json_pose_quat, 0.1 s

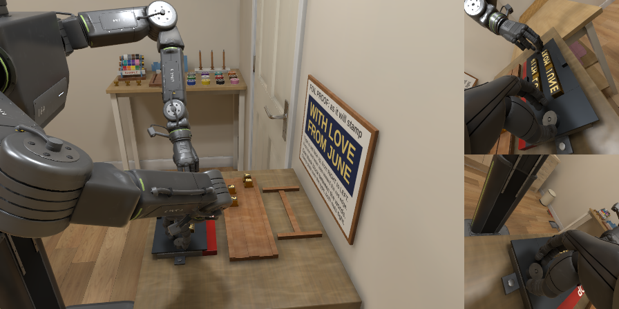R 402 -192 38, -2 3 -100, -60 80 4, 31, tips 13 17 104, 20 61 105, 5 61 105, -9 34 55, -18 33 50. L 405 44 41, 1 -5 -100, -23 97 -5, 31, tips 13 -17 104, 20 -61 105, 5 -61 105, -9 -34 55, -18 -33 50. Base. Camera 462 -766 555, 9 88 -47, 99 -11 0
{"right": {"position": [0.402, -0.192, 0.038], "rotation": [0.005, 0.317, -0.948, -0.018], "gripper": 0.031, "thumb": [0.013, 0.017, 0.104], "index": [0.020, 0.061, 0.105], "middle": [0.005, 0.061, 0.105], "ring": [-0.009, 0.034, 0.055], "little": [-0.018, 0.033, 0.050]}, "left": {"position": [0.405, 0.044, 0.041], "rotation": [0.001, -0.116, 0.993, -0.027], "gripper": 0.031, "thumb": [0.013, -0.017, 0.104], "index": [0.020, -0.061, 0.105], "middle": [0.005, -0.061, 0.105], "ring": [-0.009, -0.034, 0.055], "little": [-0.018, -0.033, 0.050]}, "base": [0.000, 0.000, 0.000]}

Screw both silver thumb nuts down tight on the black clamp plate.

{"right": {"rotation": [0.009, 0.580, -0.815, -0.017], "thumb": [0.013, 0.018, 0.104], "index": [0.020, 0.062, 0.105], "middle": [0.005, 0.060, 0.105]}, "left": {"position": [0.406, 0.045, 0.040], "rotation": [0.006, -0.354, 0.935, -0.020], "gripper": 0.032, "thumb": [0.013, -0.018, 0.104], "middle": [0.005, -0.062, 0.105], "little": [-0.018, -0.033, 0.049]}}
